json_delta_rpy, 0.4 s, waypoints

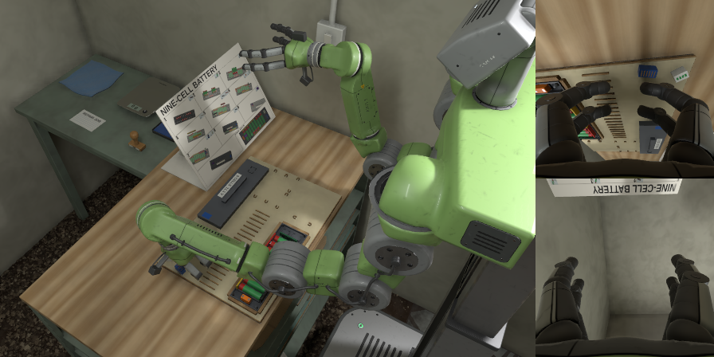R 613 -181 458, 98 0 -18, 0 100 0, 126, tips 18 -74 147, 18 74 147, -18 74 147, -18 -74 147. L 562 260 59, -7 -22 -97, 99 -15 -3, 36, tips 18 26 131, 18 -26 131, -18 -26 131, -18 26 131. Base. Camera 51 703 1120, 35 -57 -75, -85 -52 0

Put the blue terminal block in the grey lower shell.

{"right": {"position": {"x": -0.5, "y": -0.6, "z": 0.5}}, "left": {"position": {"x": 34.3, "y": -2.5, "z": -2.0}, "rotation": {"roll": -6.8, "pitch": -0.9, "yaw": -0.9}, "thumb": {"thumb_x": 0.0, "thumb_y": 0.1, "thumb_z": 0.0}, "index": {"index_x": 0.0, "index_y": 0.0, "index_z": -0.1}, "middle": {"middle_x": 0.0, "middle_y": -0.1, "middle_z": -0.1}, "ring": {"ring_x": 0.0, "ring_y": 0.1, "ring_z": -0.1}}, "base": {"forward": -0.4, "left": 0.1, "turn_left": 0.0}}
